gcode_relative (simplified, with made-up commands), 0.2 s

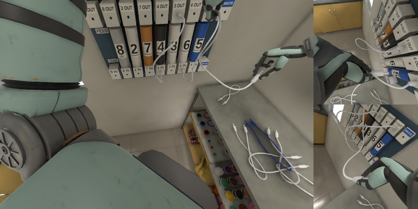R 555 -93 1230, -15 6 -99, 43 91 -1, 4, tips 15 25 105, 14 46 105, 6 38 52. L 497 125 1401, 79 0 -62, 56 -43 71, 1, tips 12 -30 104, 18 -46 106, 3 -43 105. Base. Head 32 52. Camera 77 56 1484, 50 32 -81, 53 -85 -1

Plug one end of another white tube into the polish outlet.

T1 G91 G1 X-2.8 Y-8.1 Z0.4 A0.4 B-0.1 C0.0 S0.0
T1 M100 (thumb) -1.2 -0.4 0.4
T2 G91 G1 X-2.5 Y-9.0 Z2.1 A0.3 B-0.1 C0.0 S0.0
M100 (base) -0.4 -2.0 0.0
